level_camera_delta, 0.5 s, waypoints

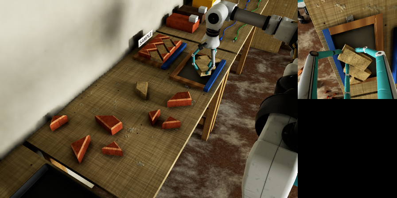R 285 722 987, -1 100 3, -26 -3 96, 54, tips 0 -28 197, 31 17 199, -31 18 199. Base. Camera 774, 0 69 73, 100 0 0

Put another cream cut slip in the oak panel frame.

R499513500500500500484t500508499i468492491m531492491 B500500500
